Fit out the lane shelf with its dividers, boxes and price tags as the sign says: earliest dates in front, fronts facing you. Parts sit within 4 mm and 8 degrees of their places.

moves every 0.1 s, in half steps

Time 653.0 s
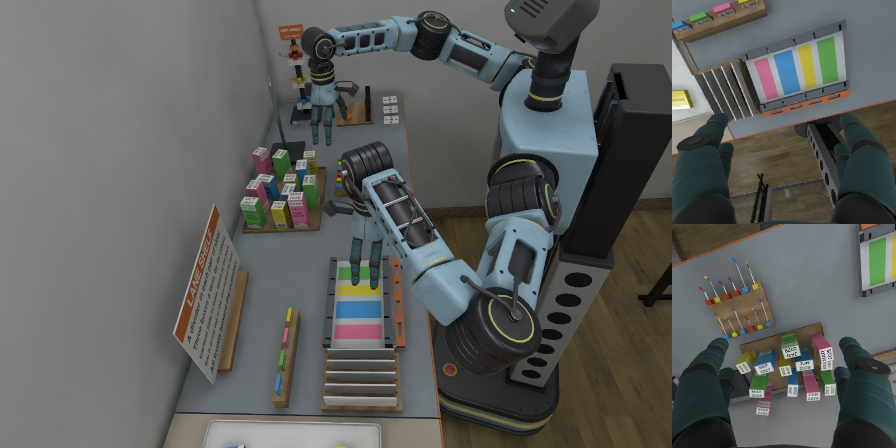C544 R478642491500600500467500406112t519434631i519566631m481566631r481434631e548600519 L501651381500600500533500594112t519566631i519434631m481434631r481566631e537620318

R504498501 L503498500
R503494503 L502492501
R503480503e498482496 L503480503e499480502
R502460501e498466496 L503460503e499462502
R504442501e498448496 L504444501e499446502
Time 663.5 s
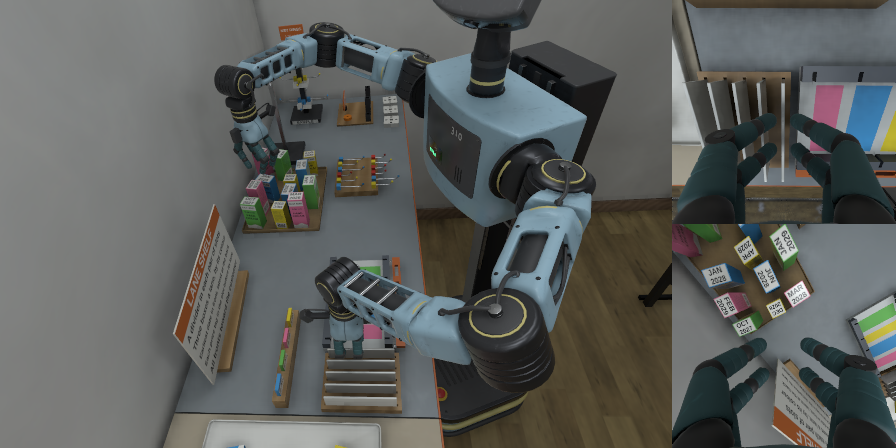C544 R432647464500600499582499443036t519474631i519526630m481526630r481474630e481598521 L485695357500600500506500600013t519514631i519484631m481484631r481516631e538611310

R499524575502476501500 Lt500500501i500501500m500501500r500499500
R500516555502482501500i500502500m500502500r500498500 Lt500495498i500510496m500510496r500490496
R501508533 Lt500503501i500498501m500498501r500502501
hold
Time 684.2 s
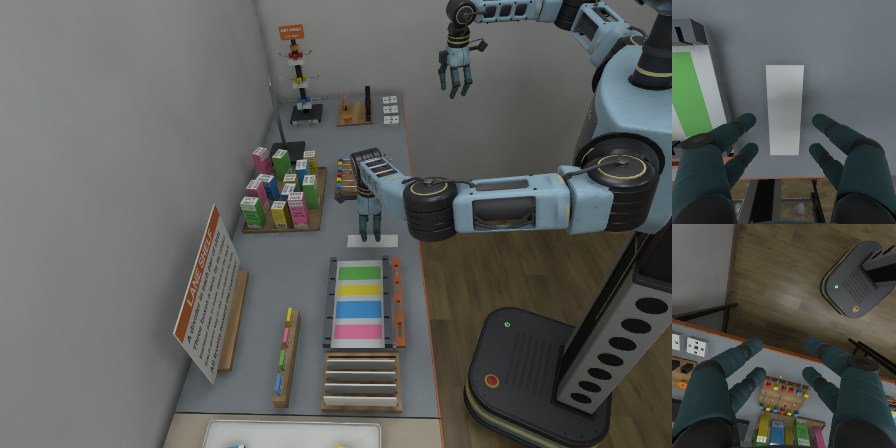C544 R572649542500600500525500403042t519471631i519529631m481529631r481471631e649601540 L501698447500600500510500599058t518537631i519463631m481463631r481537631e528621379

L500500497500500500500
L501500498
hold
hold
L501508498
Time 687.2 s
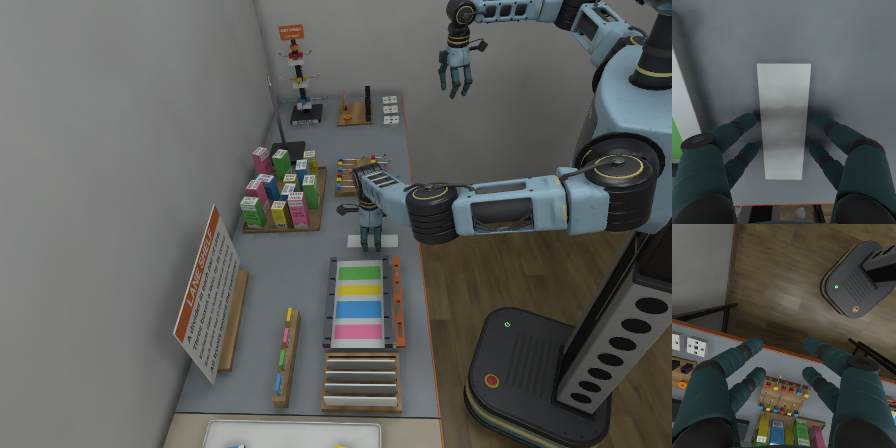C544 R572649542500600500525500403042t519471631i519529631m481529631r481471631e649601540 L501710448500600500510500599058t518537631i519463631m481463631r481537631e530627382

Lt500495500i500504500m500504500r500496500
Lt500489498i500517497m500517497r500483497
Lt500501500i500498500m500498500r500502500
hold
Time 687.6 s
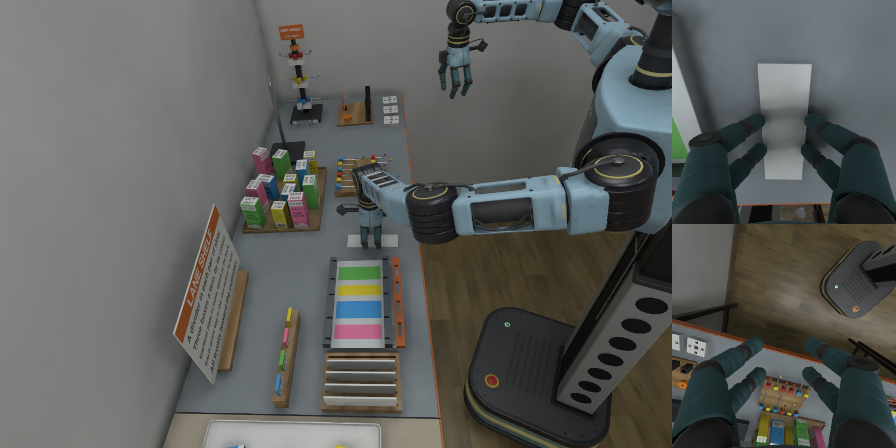C544 R572649542500600500525500403042t519471631i519529631m481529631r481471631e649601540 L501710448500600500510500599038t518528630i519474630m481474630r481527630e530627382

Lt500504501i500493501m500493501r500507501
hold
L501498498r500501500
hold
Lm500500501
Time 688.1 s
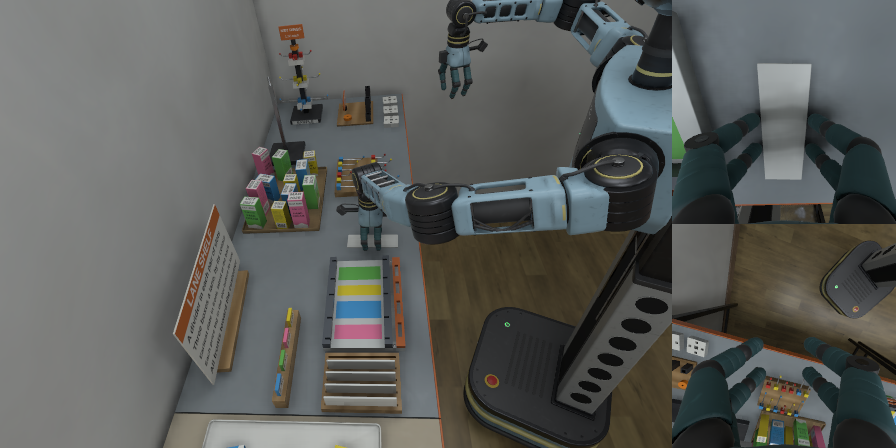C544 R572649542500600500525500403042t519471631i519529631m481529631r481471631e649601540 L501710448500600500510500599049t518532631i519467631m481467631r481532631e530627382

Li500501500m500501500
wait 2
L501498498500508500500
L502498501500520500500
L503498505500532500500m500499500
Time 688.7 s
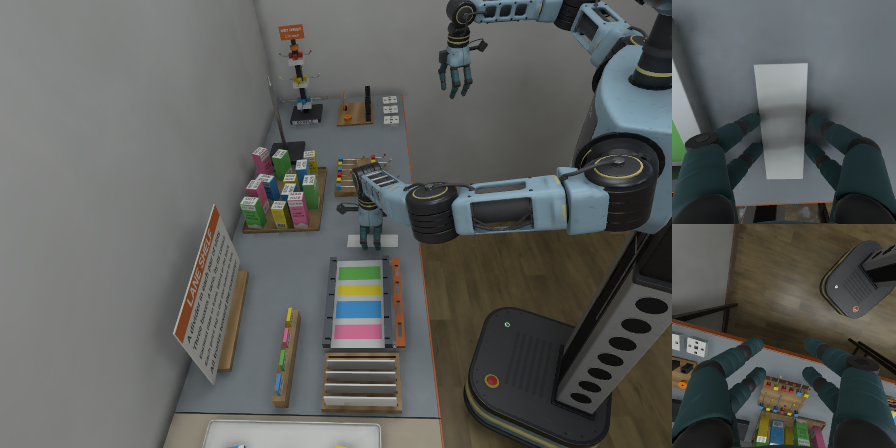C544 R572649542500600500525500403042t519471631i519529631m481529631r481471631e649601540 L501710448500600500514500599048t518532631i519468631m481468631r481532631e530627382

L503500508500542500500
L503500508500548500500
L505500510501550498500
L505498507501550498500
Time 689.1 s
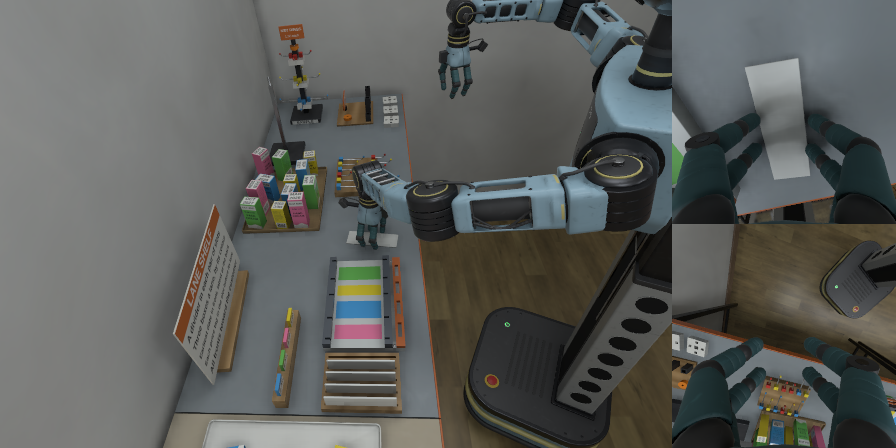C544 R572649542500600500525500403042t519471631i519529631m481529631r481471631e649601540 L501710450500600500540500592048t518532631i519468631m481467631r481532631e531627384

L506498505500550500500i500499500
L507498504502550501500
L509500502502550501500
L508500499500550500500
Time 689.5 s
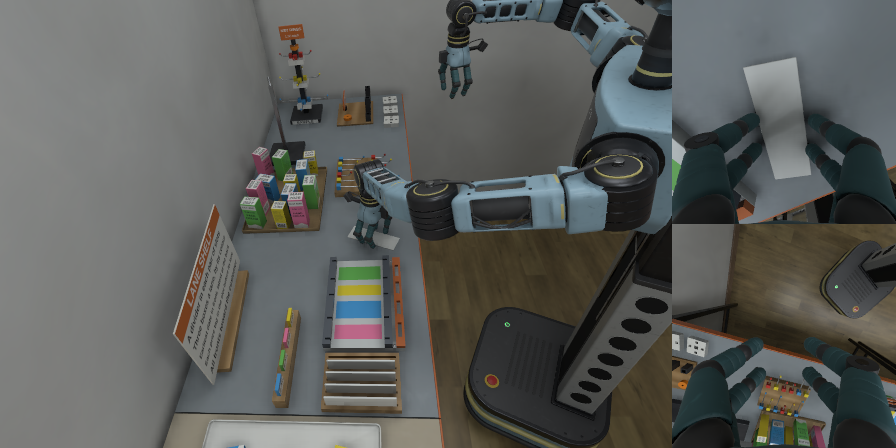C544 R572649542500600500525500403042t519471631i519529631m481529631r481471631e649601540 L502710451500600500561500579049t518532631i519467631m481467631r481533631e531627385

L510500498500550500500
L510498498500550500500i500501500
L510498498500550500500
L508498499500550500500r500500501
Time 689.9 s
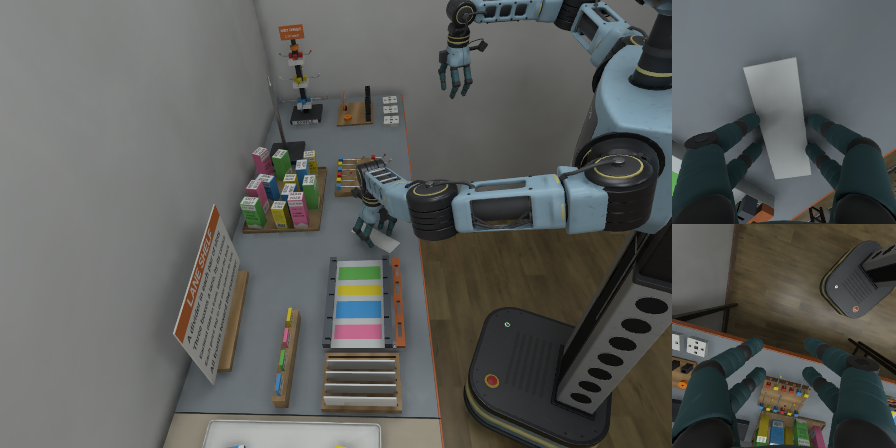C544 R572649542500600500525500403042t519471631i519529631m481529631r481471631e649601540 L503710451500600500582500557049t518532631i519467631m481467631r481533631e531627384

L508500499500550500500
L511500499500550500500
L511500499500550500500
L510500498500552500500r500499500
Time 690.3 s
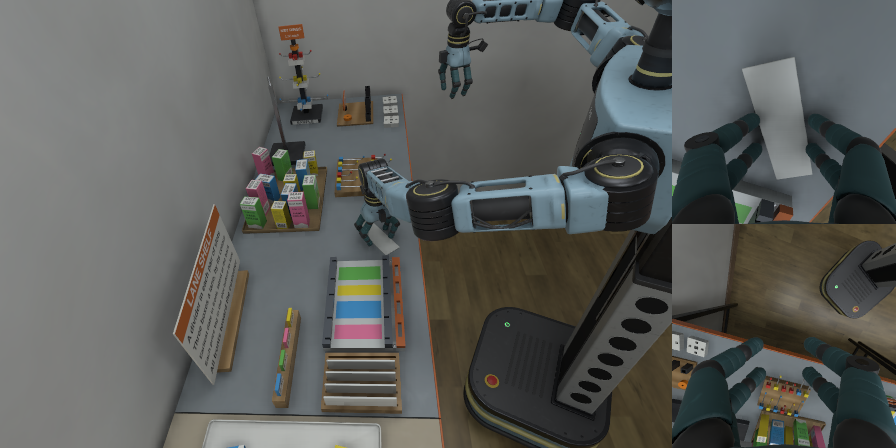C544 R572649542500600500525500403042t519471631i519529631m481529631r481471631e649601540 L505710451500600500594500535049t518532631i519467631m481467631r481533631e530627384

L508500499500552500500
L508500499500550500500
L510500498500550500500r500499499
L511500499500548500500
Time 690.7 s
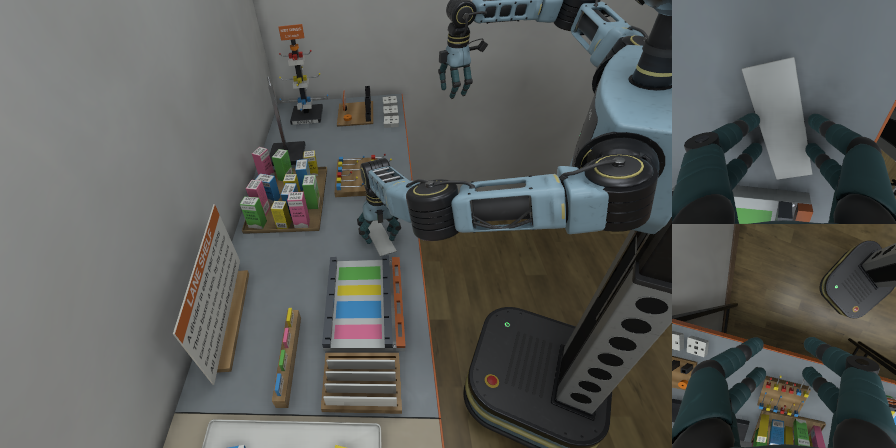C544 R572649542500600500525500403042t519471631i519529631m481529631r481471631e649601540 L506710451500600500600500505049t518532631i519467631m481467631r481533631e530627384

L513500498501544498500
L520498498501532498500
L527498497r500499500
L534498495500506500500
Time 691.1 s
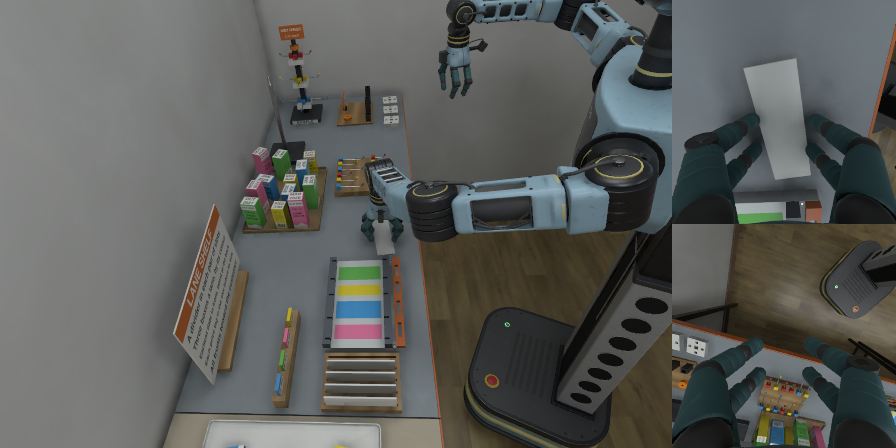C544 R572649542500600500525500403042t519471631i519529631m481529631r481471631e649601540 L509710451500600500599500488049t518532631i519467631m481467631r481532631e530626383

L536500494500498500500
L539500494500494500500r500500501
L539500494500492500500
L539500494500492500500
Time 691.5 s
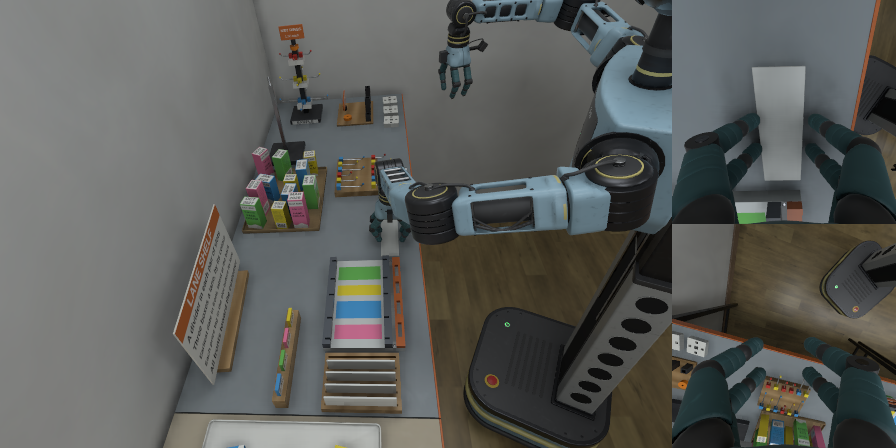C544 R572649542500600500525500403042t519471631i519529631m481529631r481471631e649601540 L515710451500600500600500490049t518532631i519467631m481467631r481532631e530626381

L539498494
L538498496500494500500
L536498494
L534500495
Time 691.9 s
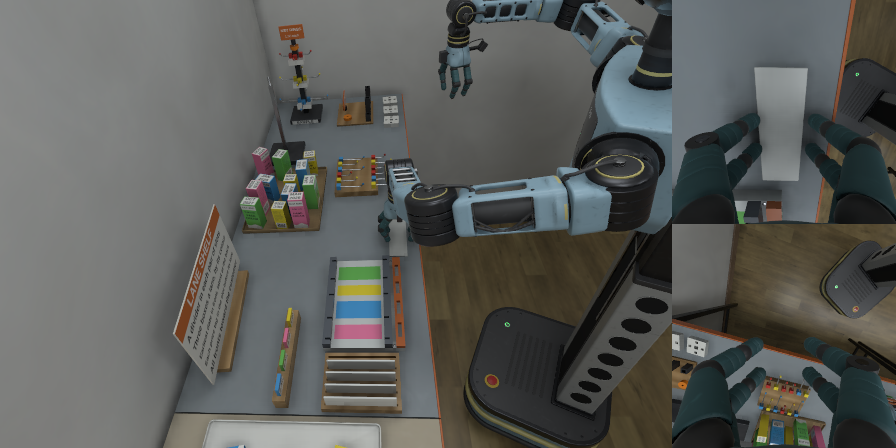C544 R572649542500600500525500403042t519471631i519529631m481529631r481471631e649601540 L521710450499600500600501493049t518532631i519468631m481467631r481532632e529626380

L531500495
L530500496
L530498496
L530498496
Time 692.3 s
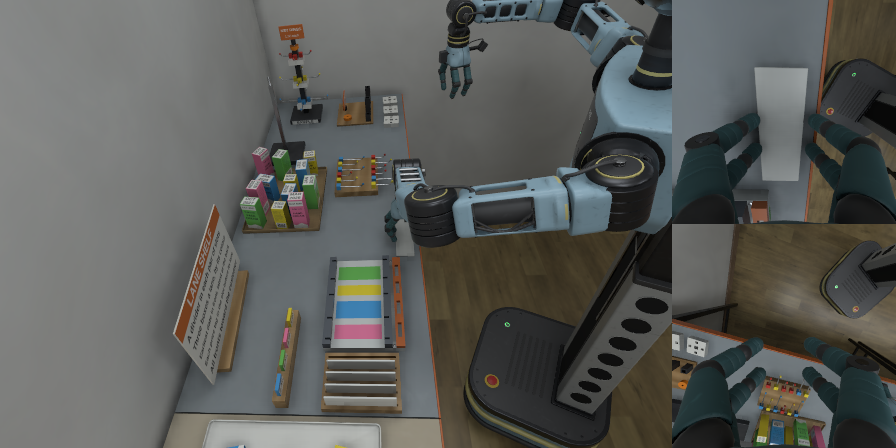C544 R572649542500600500525500403042t519471631i519529631m481529631r481471631e649601540 L525710450499600500600501494049t518532631i519468631m481467631r481532632e529625379

L530500496
L530500496
L530500496
L525500495
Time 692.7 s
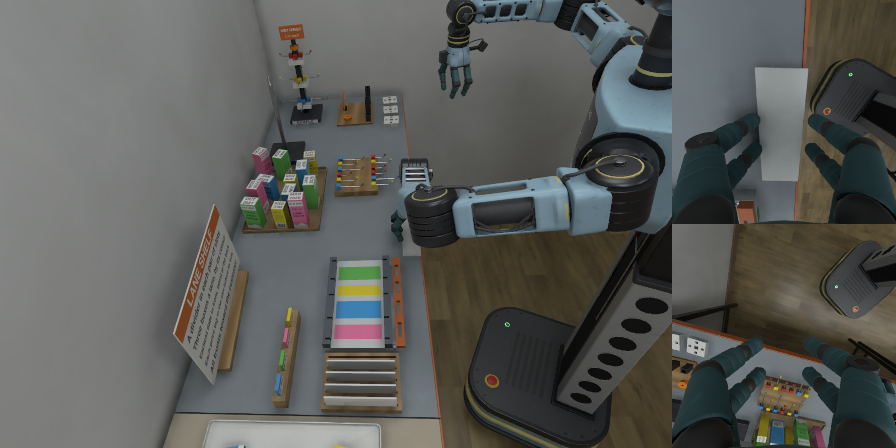C544 R572649542500600500525500403042t519471631i519529631m481529631r481471631e649601540 L530710450499600500600501494049t518532631i519468631m481467631r481532632e529626379

L522498495
hold
Lt500505500i500495500m500496500r500505499
L504500498501498498500
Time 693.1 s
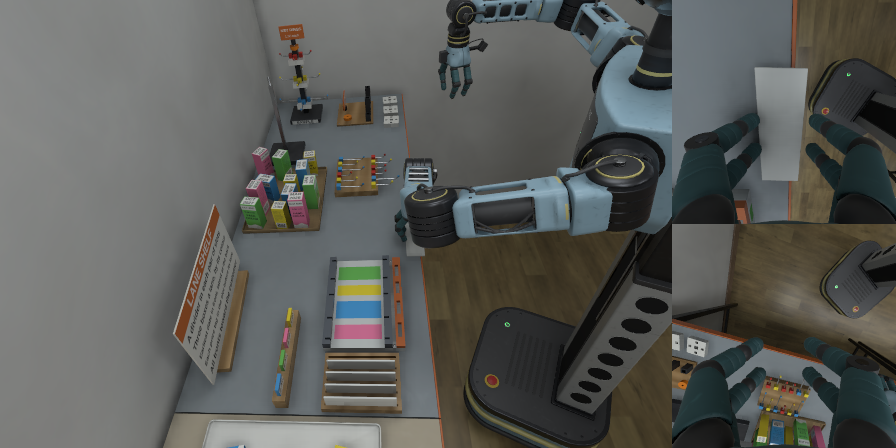C544 R572649542500600500525500403042t519471631i519529631m481529631r481471631e649601540 L532710450499600500600501494053t518535631i519466631m481466631r481534631e529626379

Lt500504500i500496500r500504500
Lm500498500r500502500
L500498497500500500500
hold
L500496497
L501486498
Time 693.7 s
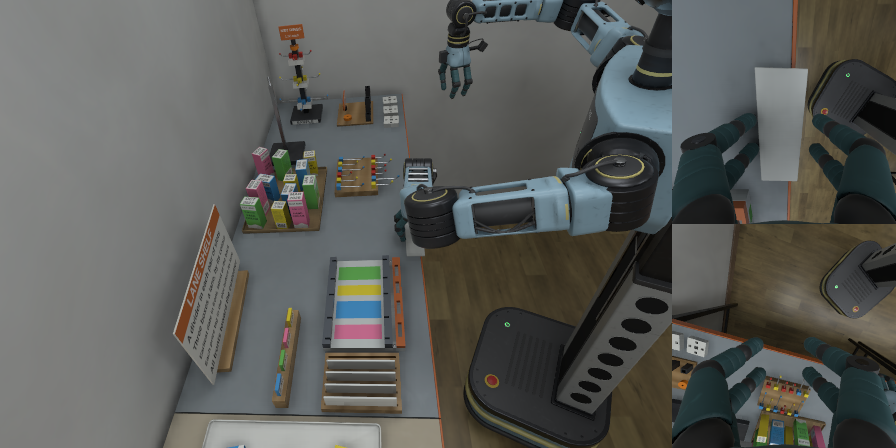C544 R572649542500600500525500403042t519471631i519529631m481529631r481471631e649601540 L532710450500600500600500494057t518537631i519463631m481463631r481537631e529626378

L501472498
L501460498
L500454497
L501456496
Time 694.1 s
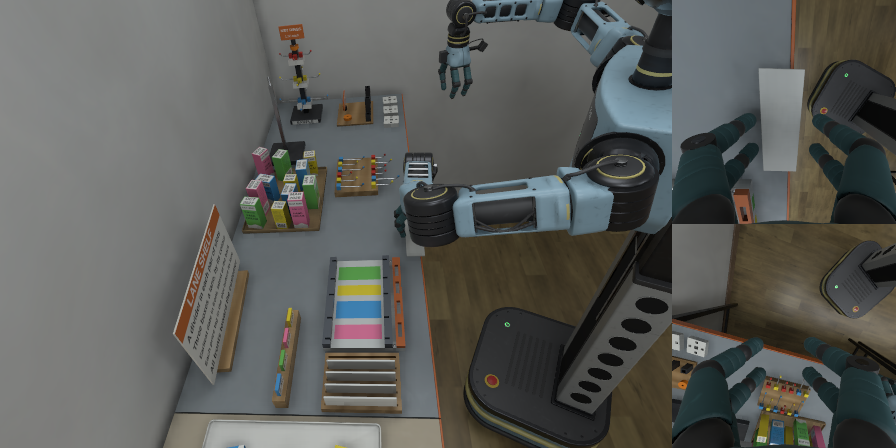C544 R572649542500600500525500403042t519471631i519529631m481529631r481471631e649601540 L532705450500600500600500494057t518537631i519463631m481463631r481537631e528623378

L501462498
L501474498e497482503
hold
hold
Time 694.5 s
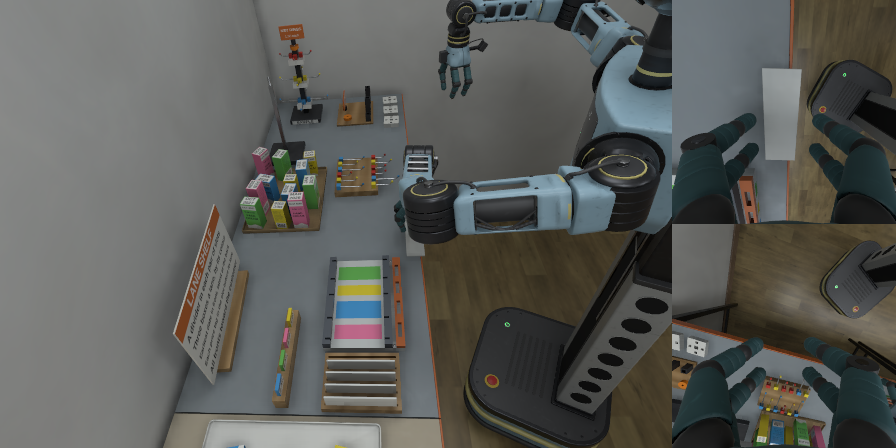C544 R572649542500600500525500403042t519471631i519529631m481529631r481471631e649601540 L532700450500600500600500494057t518537631i519463631m481463631r481537631e528620377

hold
hold
L506500500501500508500t500494500i500506500m500506500r500494500
L511502499502500523500t500488500i500512500m500512500r500488500
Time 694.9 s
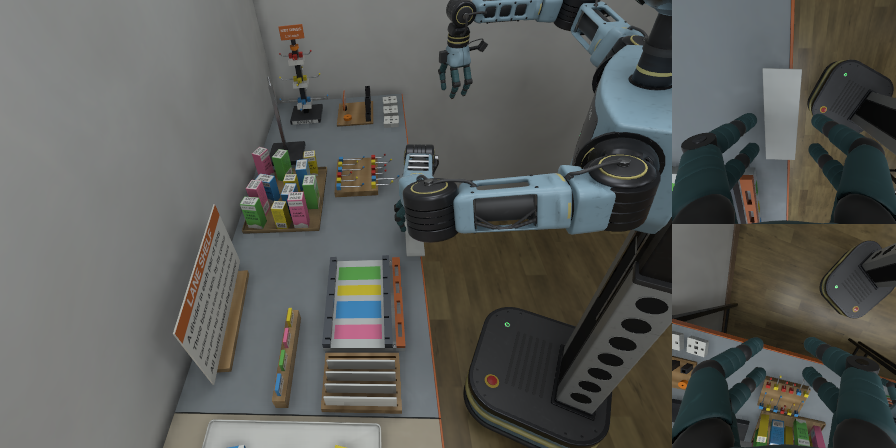C544 R572649542500600500525500403042t519471631i519529631m481529631r481471631e649601540 L532700450499600500600501494056t518536631i519464631m481464631r481536631e528620377

L520506501502502547500t500488500i500512500m500512500r500488500
L529510503505502568500t500488500i500512500m500512500r500488500
L536512507505502586500t500489500i500512500m500512500r500488500
L541516511509504594500t500493498i500510497m500510497r500490497
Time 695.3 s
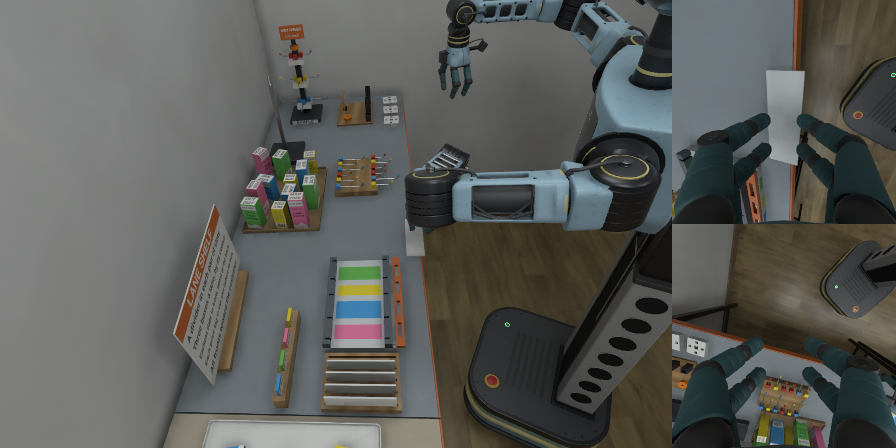C544 R572649542500600500525500403042t519471631i519529631m481529631r481471631e649601540 L535702450463593501592537493023t518519631i519480631m481480631r481520631e529618384

L538518511509504592500t500496500i500504500m500504500r500496500
L533520510509504582500t500494498i500510497m500509497r500490497
L525520508508502562500t500485494i500522491m500521491r500478491
L517518504505502541500t500497499i500505499m500505499r500495499
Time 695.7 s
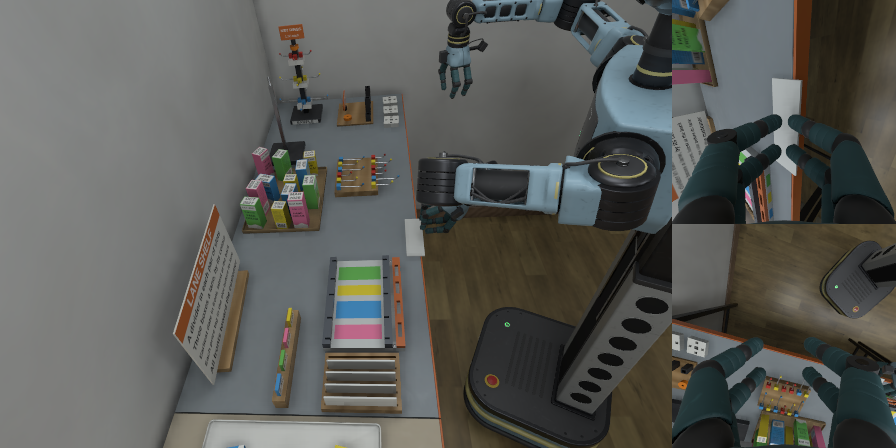C544 R572649542500600500525500403042t519471631i519529631m481529631r481471631e648601540 L539705452428569505569572494000t518509627i519494627m481493627r481506627e536624400

Lt500505502i500493503m500494503r500506503
L505506497502500510500t500508504
Li500492503
L503500497
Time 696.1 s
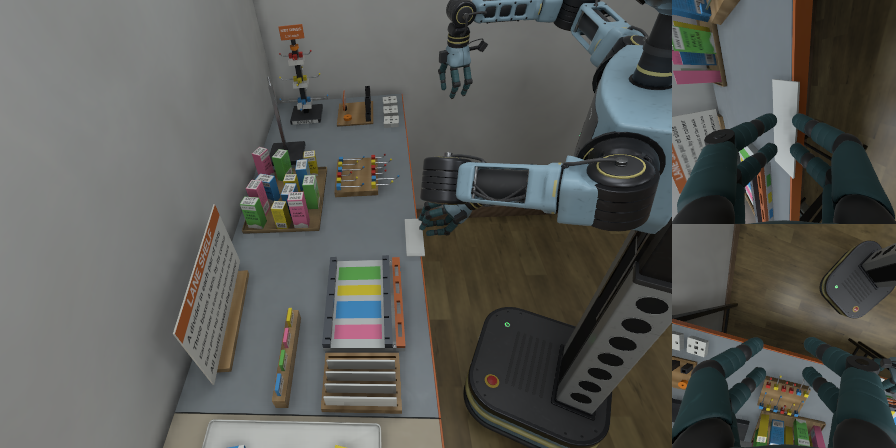C544 R572649542500600500525500403042t519471631i519529631m481529631r481471631e648601540 L540705453424564506564577495015t518516631i519485631m481485631r481515631e539626404

hold
hold
L501508498
L501518498
L500528497
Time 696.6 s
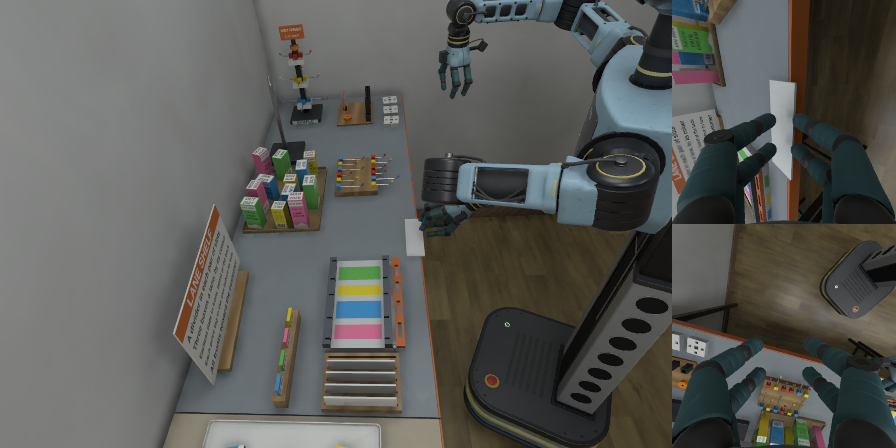C544 R572649542500600500525500403042t519471631i519529631m481529631r481471631e648601540 L540707453424564506564577495016t518516631i519484631m481484631r481516631e539627404

L498530499
L496526499498500499500
L493520499
L489512498
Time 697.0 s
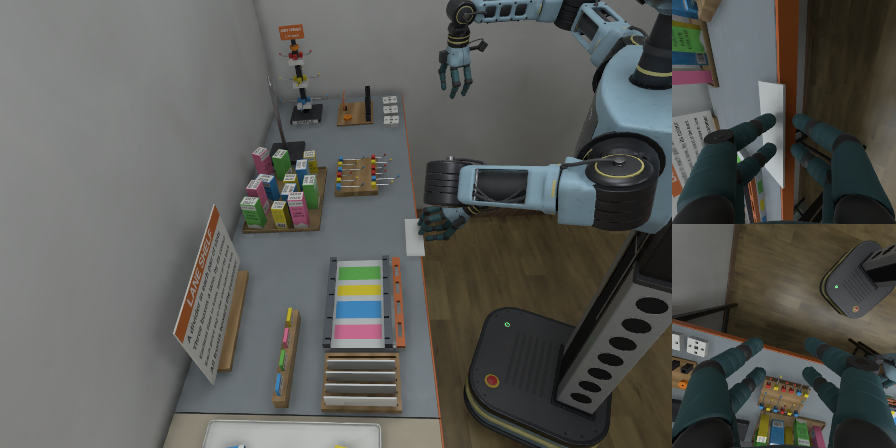C544 R572649542500600500525500403042t519471631i519529631m481529631r481471631e648601540 L540711453424564506564576494016t518516631i519484631m481484631r481516631e540630405

L484506500500500500500
L483500498
L483500498
L486498498
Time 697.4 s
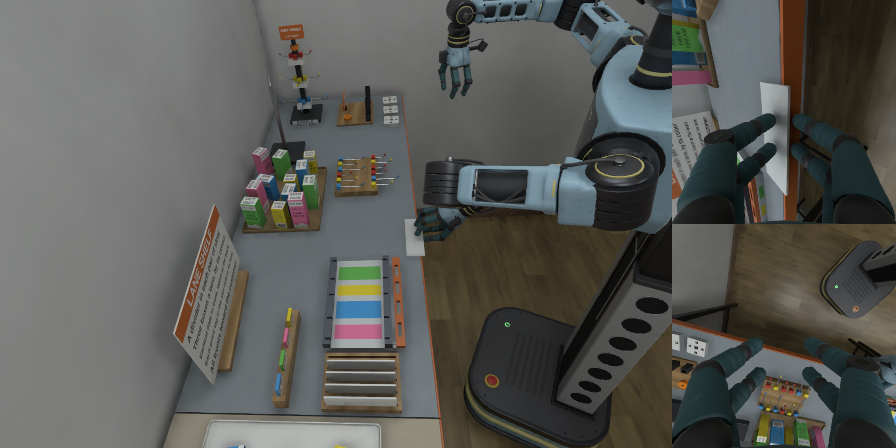C544 R572649542500600500525500403042t519471631i519529631m481529631r481471631e648601540 L537712453424564505564576494016t518516631i519484631m481484631r481516631e540629404

L489498498
L491496498
L496494499
L498490499
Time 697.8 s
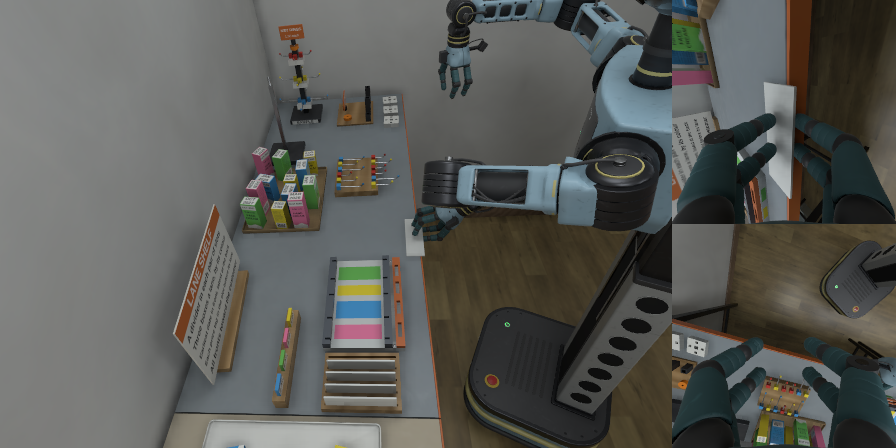C544 R572649542500600500525500403042t519471631i519529631m481529631r481471631e648601540 L535711453424565505564576494016t518516631i519484631m481484631r481516631e539629403

L500486497
L500484497
L500484497
L498484499
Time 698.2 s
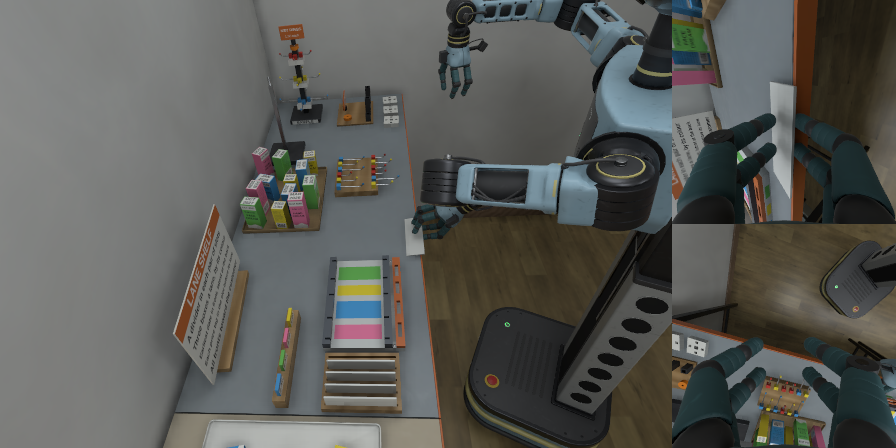C544 R572649542500600500525500403042t519471631i519529631m481529631r481471631e648601540 L535709453424565506564576494016t518516631i519484631m481484631r481517631e539627403

L497484497t500495500i500505500m500505500
L496484499
L497486497t500495500i500505500
L498490499t500501500i500505500m500505500
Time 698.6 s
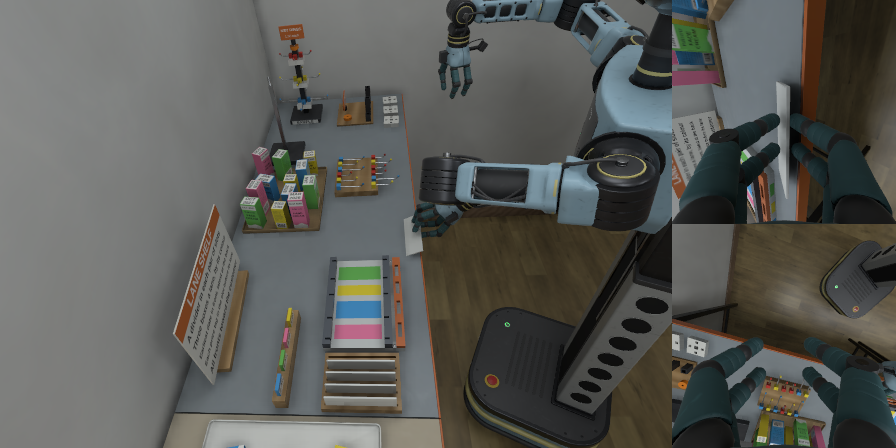C544 R572649542500600500525500403042t519471631i519529631m481529631r481471631e648601540 L535707453424565506564576494007t518512631i519489631m481488631r481517631e538626403

Li500505500m500505500
Li500505500m500505500
Li500505500m500505500
Lt500494498i500507497m500507497r500491497
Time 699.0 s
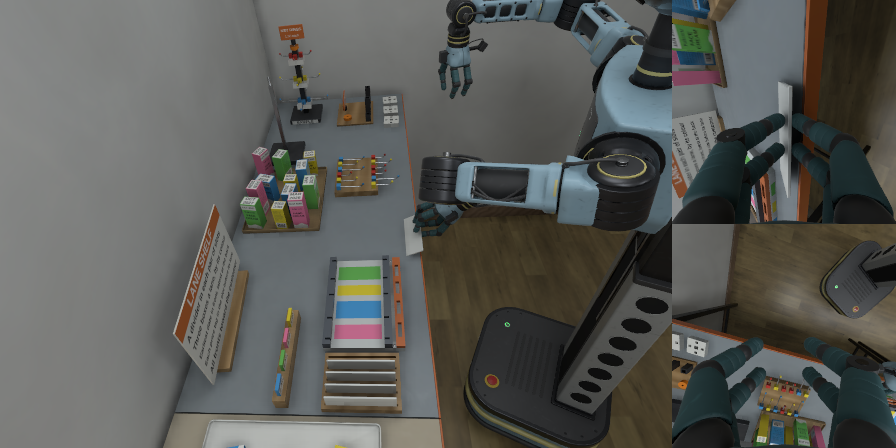C544 R572649542500600500525500403042t519471631i519529631m481529631r481471631e648601540 L535707453424564506564576494005t518514631i519493631m481493631r481516631e538625403

Lt500483492i500520488m500520488r500477489
Lt500499500i500499500m500501500r500495500
Lt500494498i500510495m500510496r500491497
Lt500485493i500524486m500523487r500478489
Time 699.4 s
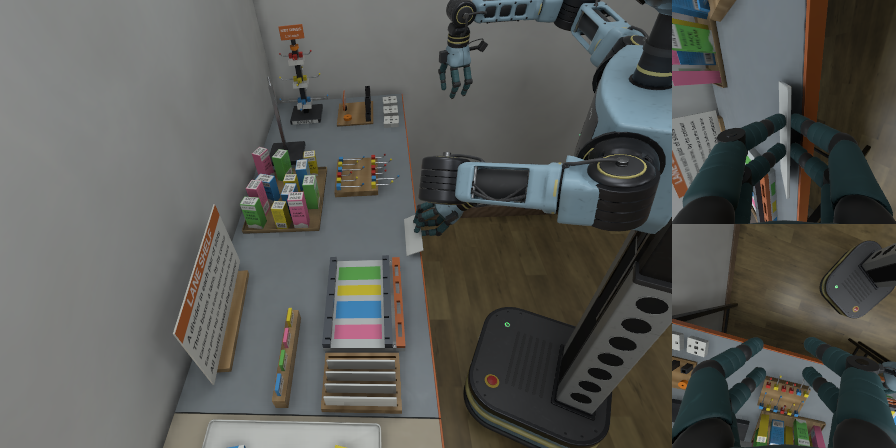C544 R572649542500600500525500403042t519471631i519529631m481529631r481471631e648601540 L535707453424564505564576494001t518512631i519495630m481496630r481512631e538625403

Lt500476486i500535473m500534473r500466477
Li500533474m500533474
Li500532475m500532475
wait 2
L500494497
L497490497
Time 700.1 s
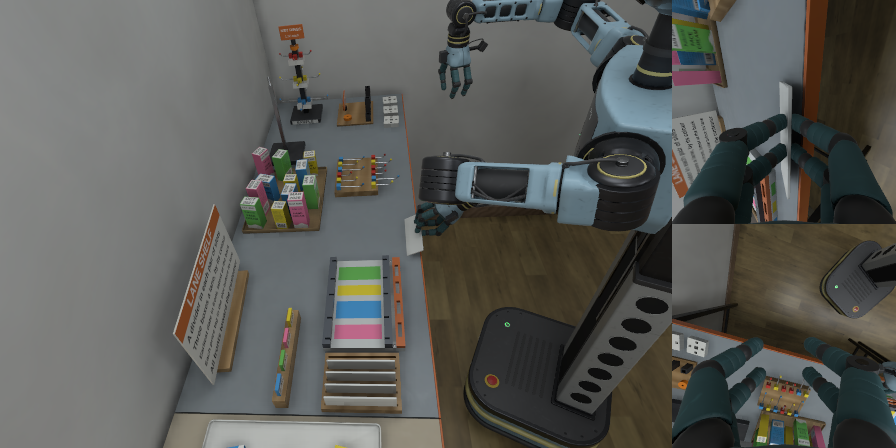C544 R572649542500600500525500403042t519471631i519529631m481529631r481471631e648601540 L535706453424564505564577494000t518511630i519497629m481498630r481511630e538625403

L491480498
L483474498
L474468499
L466466500
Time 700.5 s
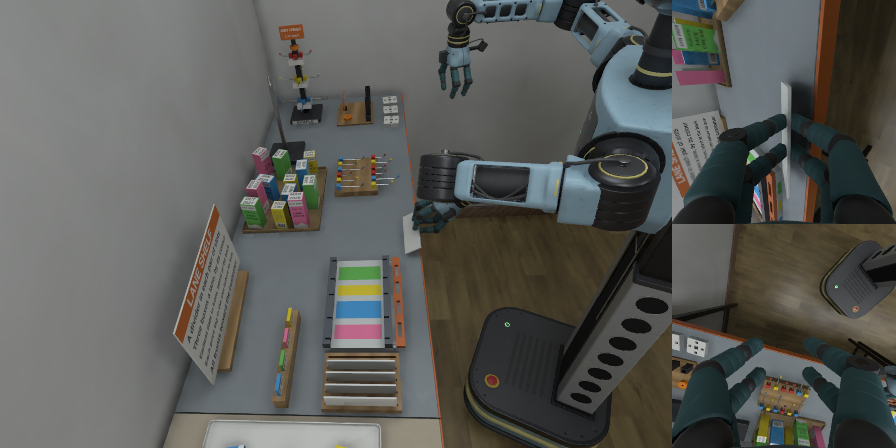C544 R572649542500600500525500403042t519471631i519529631m481529631r481471631e648601540 L532703453424565506564576494000t518511630i519497630m481498630r481511630e536622401

L466470500
L472474499
L483484498
L491490498
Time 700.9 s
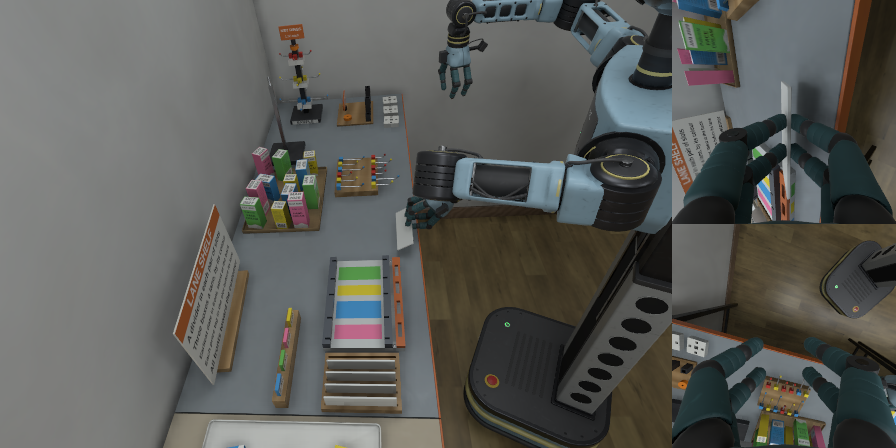C544 R572649542500600500525500403042t519471631i519529631m481529631r481471631e648601540 L527699454424565505564576494000t518511630i519497630m481498630r481511630e535619399

hold
hold
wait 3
L501494498
L500486497
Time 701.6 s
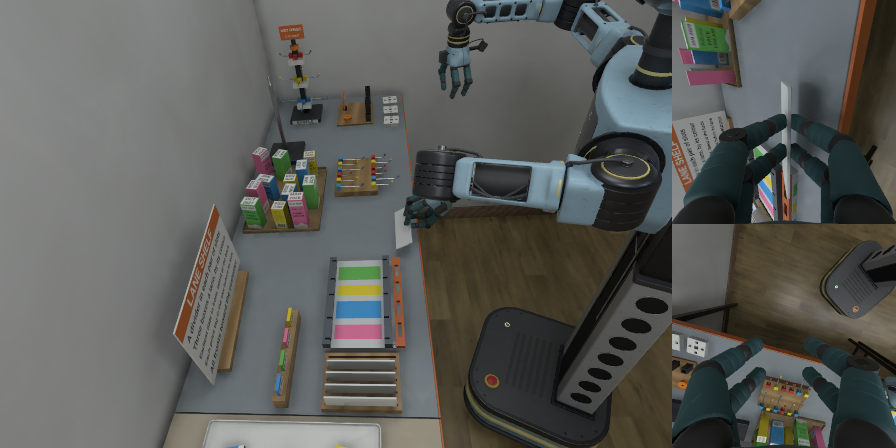C544 R572649542500600500525500403042t519471631i519529631m481529631r481471631e648601540 L527698454424565506564576494000t518511630i519497630m481498630r481511630e534618399

L495472493505496497500
L485460487513490490500
L467454474528476479500e466474423
L449454461541462467500
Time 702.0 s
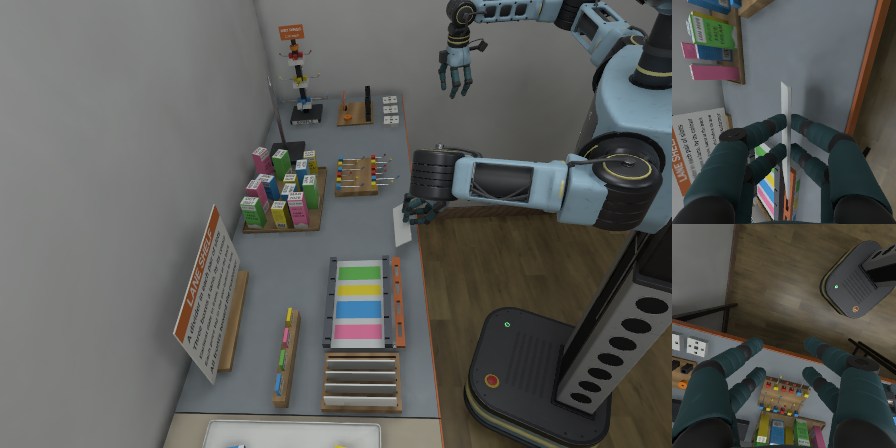C544 R572649542500600500525500403042t519471631i519529631m481529631r481471631e648601540 L525693452427568506568574502000t518511630i519497630m481498630r481511630e532615394

L431458446552448455500
L419462438557436449500
L414468434558428444500
L411474432555422442500
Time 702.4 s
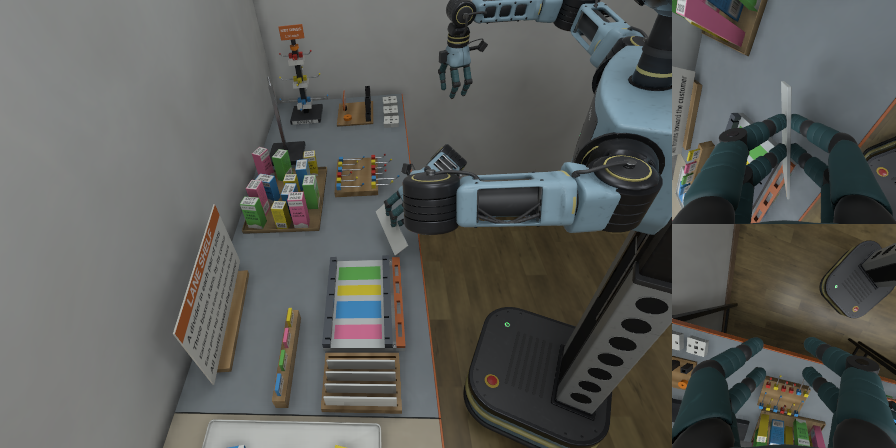C544 R572649542500600500525500403042t519471631i519529631m481529631r481471631e648601540 L515688445442581507577552538000t518511630i519497630m481498630r481511630e526613371

L410482433551418441500
L408490432544416440500
L408500432536414439500
L410508433531412439500
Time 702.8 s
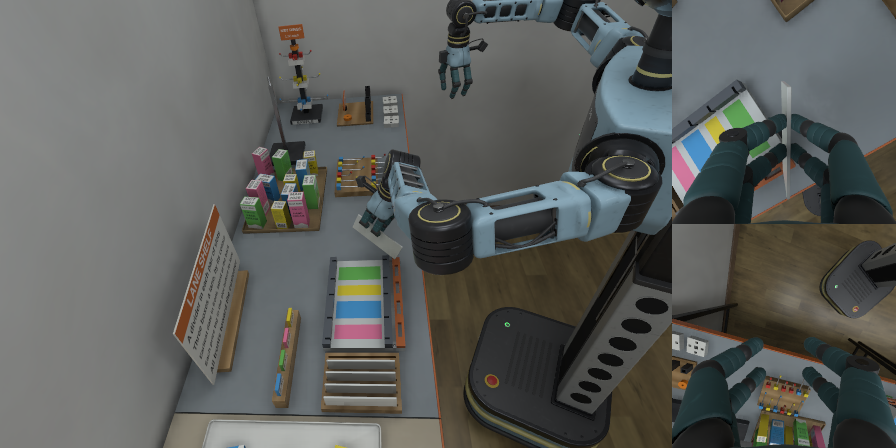C544 R572649542500600500525500403042t519471631i519529631m481529631r481471631e649601540 L502686435467594510561512579000t518511630i519497630m481498630r481511630e528614354

L416514438523416443500
L428518446516426451500
L447518460510444464500
L468518473505464475500
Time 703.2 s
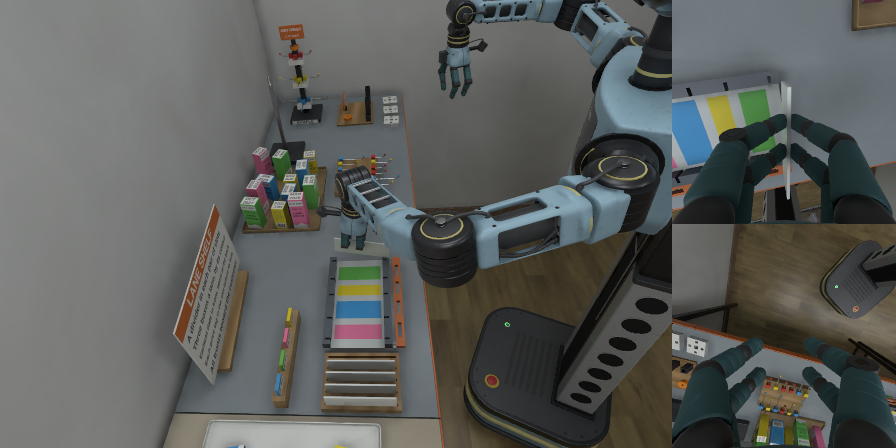C544 R572649542500600500525500403042t519471631i519529631m481529631r481471631e649601540 L488689425494599514517487598000t518511630i519497630m481498630r481511630e528617352

L485512484503480487500i500531476r500467476
hold
hold
hold
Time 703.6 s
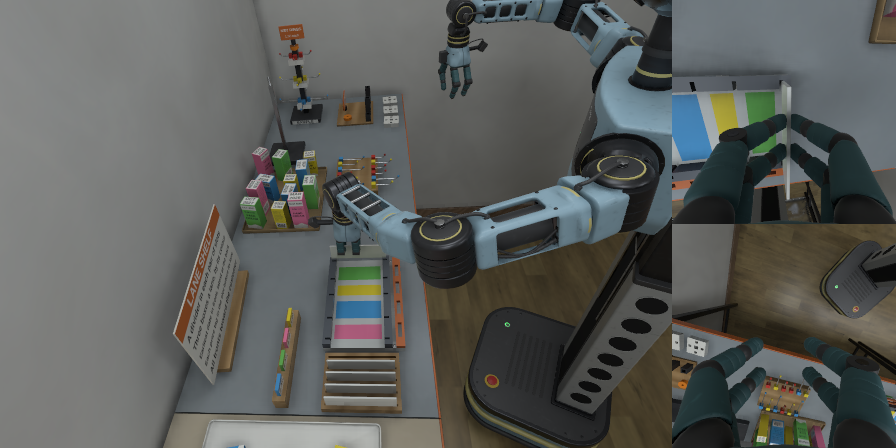C544 R572649542500600500525500403042t519471631i519529631m481529631r481471631e649601540 L486691423499599515507485599000t518511630i519497630m481498630r481511630e528619353

hold
L501500498497500500500
L501500498496500499500
L503502500
L503504500496500499500
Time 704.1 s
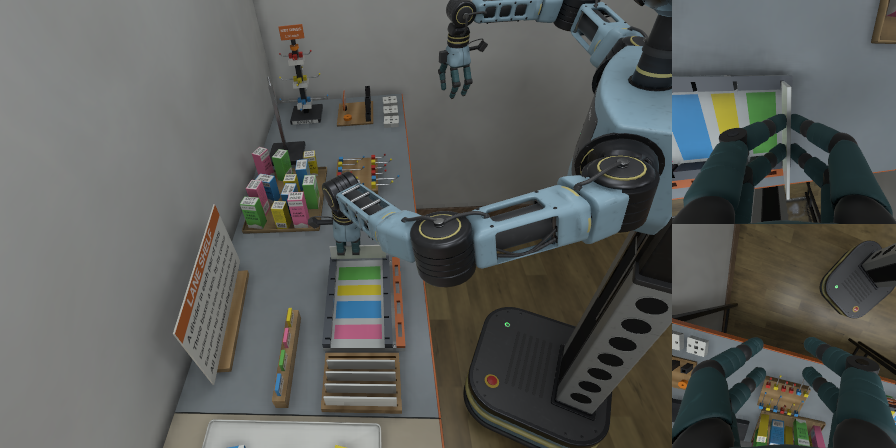C544 R572649542500600500525500403042t519471631i519529631m481529631r481471631e649601540 L486691423499599513507487599000t518511630i519497630m481498630r481511630e528619354

L503508500
L503512500
L501516498498500499500
L501516498
